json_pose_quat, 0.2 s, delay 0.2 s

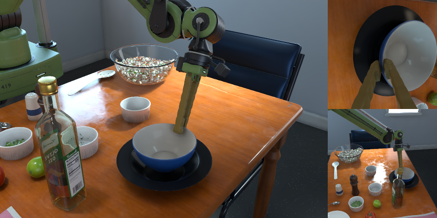R 871 21 92, 6 -45 -89, 15 -88 45, 2. Camera 1268 -532 523, -55 68 -49, 77 63 0
{"arm": {"position": [0.871, 0.021, 0.092], "rotation": [0.230, 0.970, 0.078, 0.010], "gripper": 0.002}}

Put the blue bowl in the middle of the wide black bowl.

{"arm": {"position": [0.871, 0.022, 0.071], "rotation": [0.235, 0.969, 0.078, 0.009], "gripper": 0.000}}
